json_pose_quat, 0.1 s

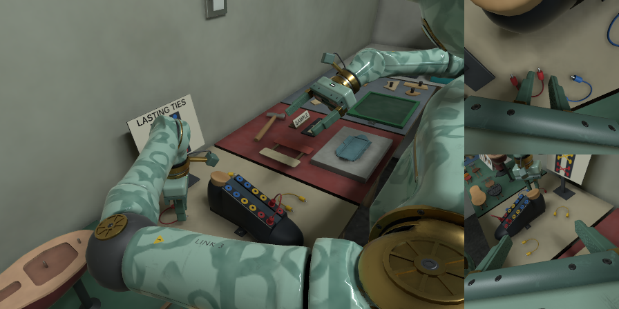R 440 -205 190, 40 75 -53, 88 -48 -2, 110. L 578 105 32, 0 0 -100, -69 72 0, 26. Base. Camera 127 432 549, 55 -63 -55, -77 -64 -3
{"right": {"position": [0.440, -0.205, 0.190], "rotation": [0.252, -0.756, -0.443, -0.411], "gripper": 0.110}, "left": {"position": [0.578, 0.105, 0.032], "rotation": [0.001, -0.373, 0.928, -0.002], "gripper": 0.026}, "base": [0.000, 0.000, 0.000]}

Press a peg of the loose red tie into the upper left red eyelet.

{"left": {"position": [0.581, 0.104, 0.021], "rotation": [0.001, -0.390, 0.921, -0.002]}}
